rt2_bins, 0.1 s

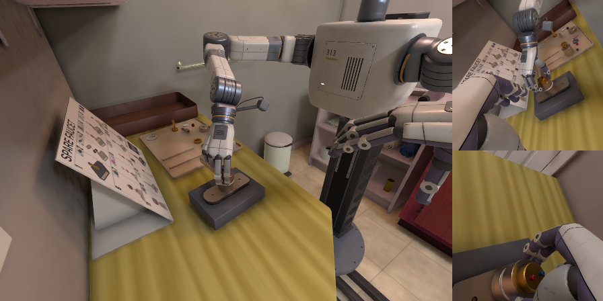R 574 11 954, 4 -3 -100, 65 76 0, 39, tips 15 20 124, 24 74 125, 5 74 125, -10 43 56, -22 42 51. L 478 309 1118, 8 -30 -95, -24 92 -31, 96, tips 15 12 123, 21 -106 124, 4 -106 125, -13 -107 122, -28 -104 102. Base. Camera 781 407 1314, -40 -74 -54, -86 51 -6

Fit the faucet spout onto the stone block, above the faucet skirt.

0 128 128 132 128 128 128 185 126 117 130 129 134 129 128 133 129 128 128 128 128 128 128 128 128 128 128 128 128 0 128 128 128 128 128 128 128 128 128 128 128 128 128 128 128 128 128 128
